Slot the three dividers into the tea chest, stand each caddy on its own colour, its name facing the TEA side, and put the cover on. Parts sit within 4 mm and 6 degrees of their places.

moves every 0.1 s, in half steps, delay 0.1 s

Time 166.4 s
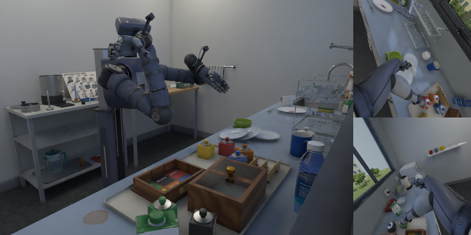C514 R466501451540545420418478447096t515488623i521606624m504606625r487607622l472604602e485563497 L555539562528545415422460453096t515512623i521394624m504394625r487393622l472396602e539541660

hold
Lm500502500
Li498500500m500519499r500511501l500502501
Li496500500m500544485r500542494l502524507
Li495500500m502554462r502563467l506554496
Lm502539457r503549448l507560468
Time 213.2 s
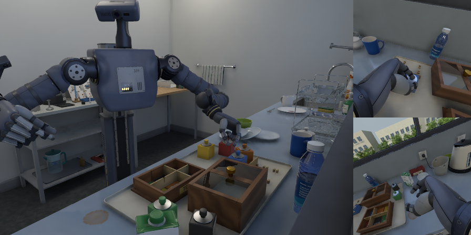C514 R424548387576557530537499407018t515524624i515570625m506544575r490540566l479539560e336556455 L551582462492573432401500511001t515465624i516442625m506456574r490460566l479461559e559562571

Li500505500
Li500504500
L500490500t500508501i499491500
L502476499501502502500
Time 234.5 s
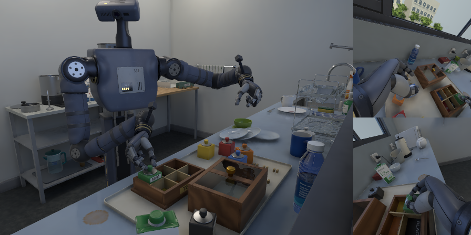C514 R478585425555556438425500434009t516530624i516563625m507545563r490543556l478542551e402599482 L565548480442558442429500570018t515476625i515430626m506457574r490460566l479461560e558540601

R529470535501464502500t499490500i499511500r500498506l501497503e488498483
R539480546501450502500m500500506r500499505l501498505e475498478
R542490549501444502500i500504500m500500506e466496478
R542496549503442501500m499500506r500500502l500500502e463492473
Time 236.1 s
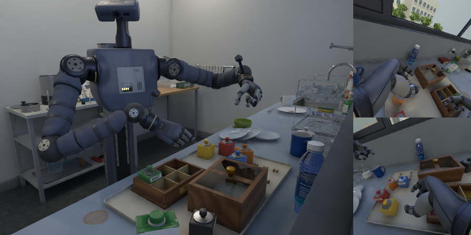C514 R512579465555562556571500430026t515518624i515576625m506543574r490540566l479539560e393580443 L565548480442558442429500570018t515476625i515430626m506457574r490460566l479461560e558540601

R551498545498440501500
R555500548498442501500
R556500551498442501500
R553504555498448501500
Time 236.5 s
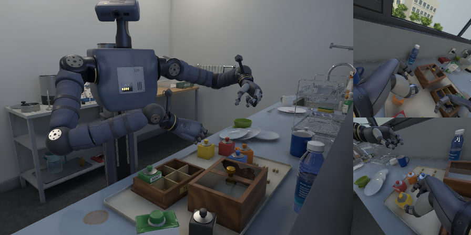C514 R521579476525563573595500468026t515518624i515576625m506543574r490540566l479539560e409569434 L565548480442558442429500570018t515476625i515430626m506457574r490460566l479461560e558540601

R547508551498456501500
R532514536497470499500
R516518517499482498500
R504514505
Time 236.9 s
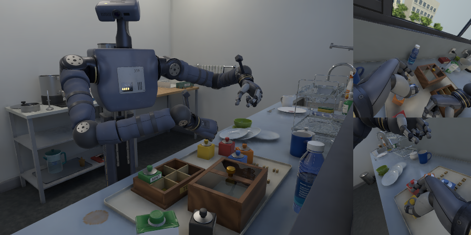C514 R530581487500564577600500500026t515518624i515576625m506543574r490540566l479539560e428565438 L565548480442558442429500570018t515476625i515430626m506457574r490460566l479461560e558540601

hold
hold
hold
R500510500t500504500i500496500
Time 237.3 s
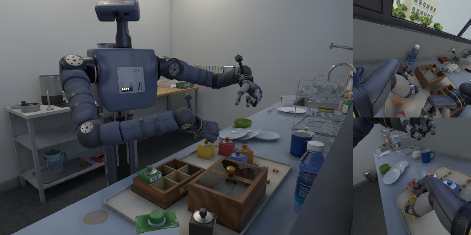C514 R531582488497564577600500504026t515518624i515576625m506543574r490540566l479539560e430566439 L565548480442558442429500570018t515476625i515430626m506457574r490460566l479461560e558540601

R502522499t500505500i500495500
R502528499498500501500t500505500i500495500
R501528497t500504500i500495500
R501522497t500504500i500495500
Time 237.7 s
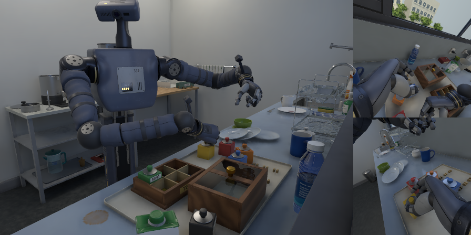C514 R531586487497565576600500504020t515523624i515571625m506543574r490540566l479539560e430567441 L565548480442558442429500570018t515476625i515430626m506457574r490460566l479461560e558540601

R500514500t500504500i500495500 L500500500
Rt500504500i500495500
R500502500t500504500i500495500
Rt500504500i500495500
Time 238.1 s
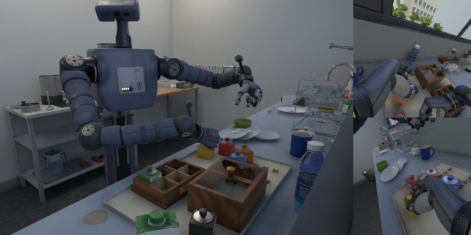C514 R531590487497565576600500503012t515527624i516566626m506543574r490540566l479539560e430569442 L565548480442558442429500570018t515476625i515430626m506457574r490460566l479461560e558540601

Rt499504500i500494500
Rt499504500i500494500
Rt500501499i500498499
Rt501506498i501494498m500500499l500500499
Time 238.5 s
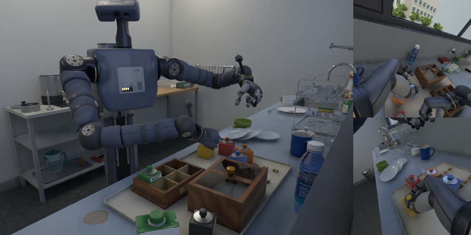C514 R531590487497565576600500503006t515531625i515561626m506544574r490540566l479539560e430569442 L565548480442558442429500570018t515476625i515430626m506457574r490460566l479461560e558540601

R498498501t501510497i502490496m500500497r500500497l501500497
R498482501t501512497i502489496
R499462498500502500500m500500497r500500497l501501497
R493440490500514500500t501512497m500500497r500500497l501501497
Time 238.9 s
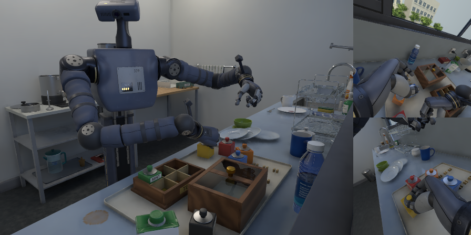C514 R531586487497565576600501503005t515531624i516559625m506544571r490540563l479539556e430567440 L565548480442558442429500570018t515476625i515430626m506457574r490460566l479461560e558540601

R485428481500526500500m500500497e467474460
R470432459500536500500m500500497r500500497l500500498
R459444438502542499500
R452460427502546499500m500500497r500501497l500500498
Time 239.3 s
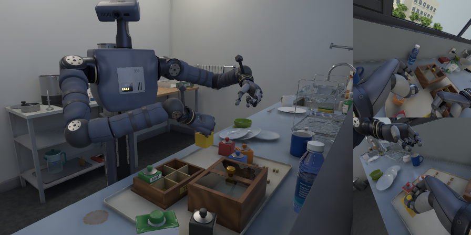C514 R527573480514565575598500482005t515532624i516559625m506544568r490540560l479540554e423563434 L565548480442558442429500570018t515476625i515430626m506457574r490460566l479461560e558540601

R451476426500548500500
R451488426500550500500t502511497m500500497r500501498l500501498
R453496429502552499500
R453500431502552499500m500501498r500501499l500501499
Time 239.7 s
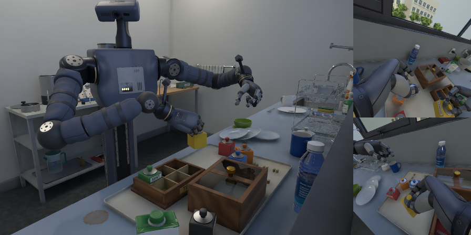C514 R517569462544565562582500443005t515532624i516559625m506544564r490541557l478541551e400564429 L565548480442558442429500570018t515476625i515430626m506457574r490460566l479461560e558540601

R455500430500552500500
R455500430500552500500
R455500430500552500500r499501499l500501500
R455502430501552502500
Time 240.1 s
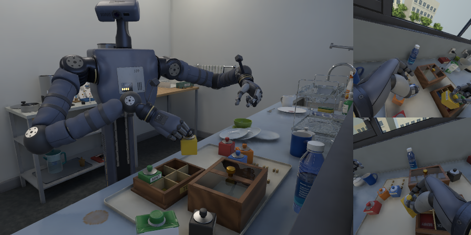C514 R508568447563564544558499418005t515532624i516559625m506545563r490542556l478541551e391568432 L565548480442558442429500570018t515476625i515430626m506457574r490460566l479461560e558540601

R455500430501552502500
R454502428500550500500
R455502424500550500500e483508512
R454504422501548502500e485502507
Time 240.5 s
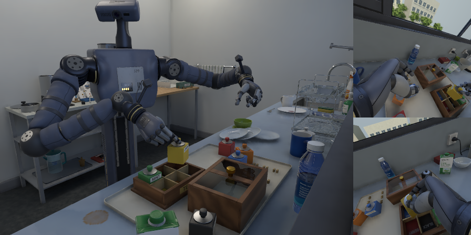C514 R499568430575564517523500403006t515532624i516559625m506545563r490543556l478542551e385572436 L565548480442558442429500570018t515476625i515430626m506457574r490460566l479461560e558540601

R455508424501542502500e487504506
R464522440500532500500e487508510
R477532460498522501500
R490534483
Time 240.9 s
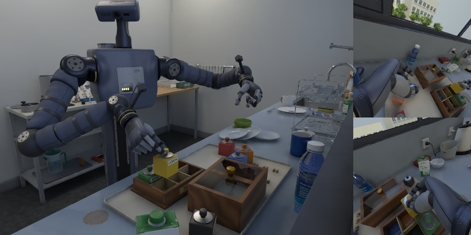C514 R490571415576564496494500400006t515532624i516559625m506545563r490543556l478542551e381573438 L565548480442558442429500570018t515476625i515430626m506457574r490460566l479461560e558540601

R498532496
R500518500
hold
R500500500
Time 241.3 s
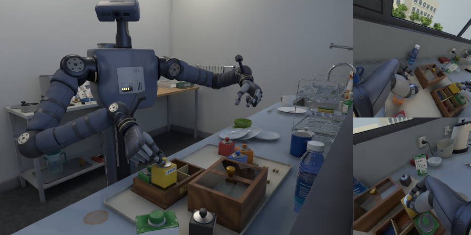C514 R489577413576565493492499400006t515532624i516559625m506545563r490543556l478542551e379575440 L565548480442558442429500570018t515476625i515430626m506457574r490460566l479461560e558540601

hold
hold
R499502503502502499500
R499506503
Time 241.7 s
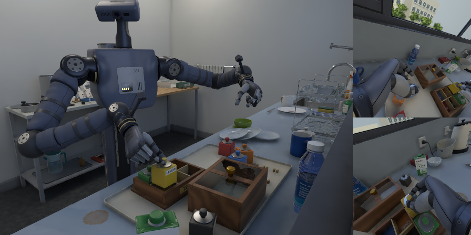C514 R489577413576565493492499400006t515532624i516559625m506545563r490543556l478542551e379575440 L565548480442558442429500570018t515476625i515430626m506457574r490460566l479461560e558540601

R498510501503502501500
R498510501
R500510500
R500510500
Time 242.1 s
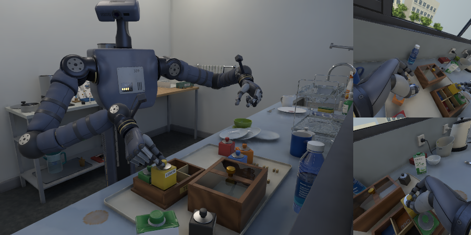C514 R489579414576565494491501400006t515532624i516559625m506545563r490543556l478542551e379576441 L565548480442558442429500570018t515476625i515430626m506457574r490460566l479461560e558540601

R500510500
R500510500
R500510500
R498508501
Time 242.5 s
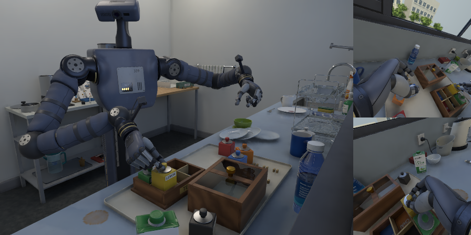C514 R489581414576565494491501400006t515532624i516559625m506545563r490543556l478542551e379577442 L565548480442558442429500570018t515476625i515430626m506457574r490460566l479461560e558540601

R498508501
R498510501
R500510500
R500510500
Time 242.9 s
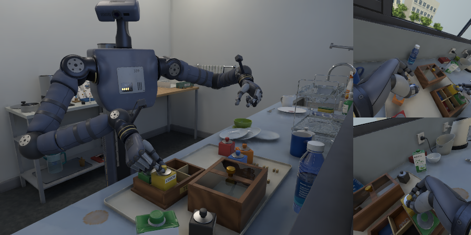C514 R489584414576565493491501400006t515532624i516559625m506545563r490543556l478542551e378577443 L565548480442558442429500570018t515476625i515430626m506457574r490460566l479461560e558540601

R500510500
R500510500e496498500
R500510500t502512496i501490497e496498500
R500508500e496500502
